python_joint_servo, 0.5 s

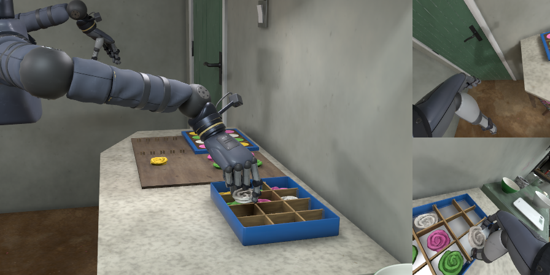R joints 94 78 -108 96 49 -68 103, 532 -553 73, 17 6 -98, 35 -93 0, 32, tips 15 14 124, 15 77 125, 6 45 62, -10 42 56, -22 42 51. L joints 67 107 -47 126 80 -79 51, 380 480 265, 0 0 -100, -88 -48 0, 96, tips 15 12 123, 21 -106 124, 4 -106 125, -13 -107 122, -28 -104 102. Torso joints 640. Base. Camera 148 -1454 436, 31 92 -24, 95 -32 0
right.servo_j([1.638, 1.370, -1.892, 1.676, 0.862, -1.188, 1.803])
right.gripper.move(0.032)
right.move_thumb(0.015, 0.014, 0.124)
right.move_index(0.015, 0.077, 0.125)
right.move_middle(0.006, 0.045, 0.062)
right.move_ring(-0.010, 0.042, 0.056)
right.move_little(-0.022, 0.042, 0.051)
left.servo_j([1.175, 1.874, -0.822, 2.199, 1.389, -1.385, 0.895])
left.gripper.move(0.096)
left.move_thumb(0.015, 0.012, 0.123)
left.move_index(0.021, -0.106, 0.124)
left.move_middle(0.004, -0.106, 0.125)
left.move_ring(-0.013, -0.107, 0.122)
left.move_little(-0.028, -0.104, 0.102)
torso.move(0.640)
base.move(0.000, 0.000, 0.000)

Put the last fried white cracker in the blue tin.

right.servo_j([1.593, 1.358, -1.904, 1.665, 0.833, -1.147, 1.846])
right.gripper.move(0.016)
right.move_thumb(0.016, 0.027, 0.123)
right.move_index(0.016, 0.066, 0.123)
right.move_ring(-0.011, 0.043, 0.056)
right.move_little(-0.021, 0.041, 0.052)
